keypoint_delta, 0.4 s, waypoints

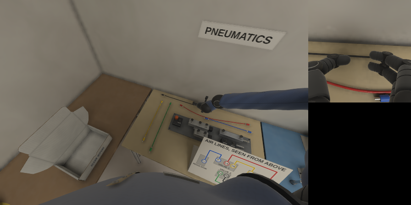R 424 881 626, 25 76 60, 92 1 -39, 42, tips 0 -33 158, 15 32 160, -15 32 161. Base. Camera 924, 0 80 60, 100 1 0

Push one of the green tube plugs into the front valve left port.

R510508545495500502504500498i500500500m500500500 B500500500
